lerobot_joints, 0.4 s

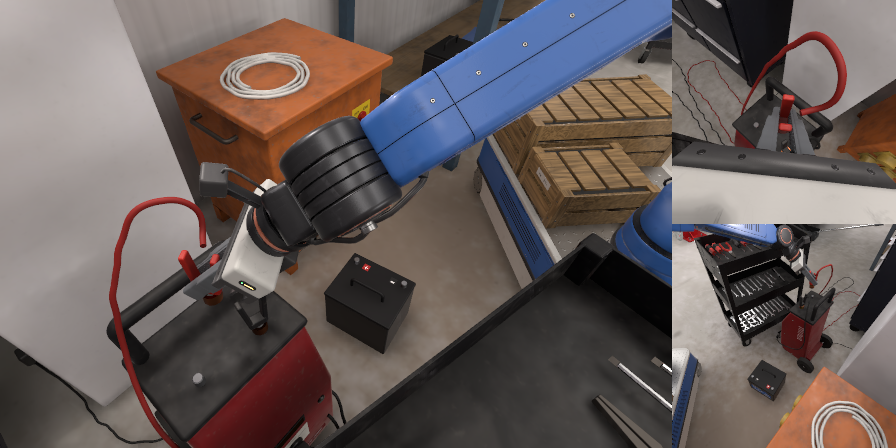R joints 72 37 75 143 -34 54, 505 -1063 692, -13 -68 -72, -98 19 0, 17. Camera 801 -895 1122, -67 3 -74, 6 100 -1
{"j1.pos": 71.5, "j2.pos": 36.7, "j3.pos": 74.8, "j4.pos": 143.1, "j5.pos": -34.2, "j6.pos": 54.1, "grip.pos": 13}

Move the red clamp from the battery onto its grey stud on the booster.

{"j1.pos": 71.7, "j2.pos": 43.2, "j3.pos": 70.1, "j4.pos": 143.7, "j5.pos": -35.2, "j6.pos": 55.7, "grip.pos": 0}
